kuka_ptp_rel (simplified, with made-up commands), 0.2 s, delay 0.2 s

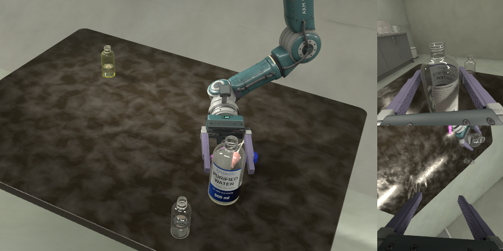R joints 91 -2 -62 71 -99 91 -109, 383 106 388, 15 42 -90, -3 91 42, 80. L joints -20 9 -3 85 98 73 115, 221 442 100, 31 94 -13, 95 -32 0, 80. Torso joints 610. Camera 570 1047 749, -30 -73 -62, -94 34 6

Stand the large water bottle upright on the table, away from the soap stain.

L: PTP_REL {A1 -1.57, A2 -2.82, A3 -2.17, A4 1.45, A5 -2.90, A6 2.35, A7 -0.13}
L: GRIP(80.0)
